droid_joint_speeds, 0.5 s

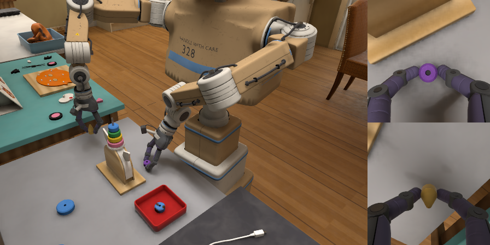R joints 103 33 -128 96 -58 6 -143, 404 -298 80, 0 0 -100, 42 -91 0, 18, tips 0 -17 146, 0 17 146. L joints 79 -11 -120 92 -49 -40 -119, 343 -54 16, 40 -29 -87, -58 -81 0, 23, tips 0 20 146, 0 -20 147. Torso joints 483. Base. Camera 858 548 704, -64 -54 -55, -65 76 1

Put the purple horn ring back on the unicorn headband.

[0.00, 0.00, 0.00, 0.00, 0.00, 0.00, 0.00, 0.97, 0.000, 0.000, 0.000, 0.000, 0.000, 0.000, 0.12, 0.01, 0.13, 0.14, -0.20, 0.04, 0.16, 0.95, 0.000, -0.007, -0.004, 0.000, 0.016, -0.006, 0.000, 0.000, 0.000, 0.000]
